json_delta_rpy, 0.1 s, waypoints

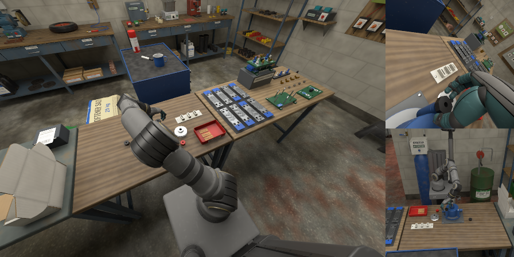R 527 81 131, 0 0 -100, 25 -97 0, 39, tips 13 14 104, 20 66 105, 5 65 105. Base. Camera 8 126 660, 56 -28 -78, -45 -89 0

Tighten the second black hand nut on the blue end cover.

{"arm": {"position": {"x": -1.3, "y": 1.7, "z": -0.5}, "rotation": {"roll": -0.1, "pitch": 0.0, "yaw": 35.5}, "thumb": {"thumb_x": -0.1, "thumb_y": -1.0, "thumb_z": 0.0}, "index": {"index_x": -0.2, "index_y": -0.7, "index_z": 0.3}, "middle": {"middle_x": 0.0, "middle_y": 0.4, "middle_z": 0.0}}, "base": {"forward": -0.4, "left": -0.8, "turn_left": 0.0}}
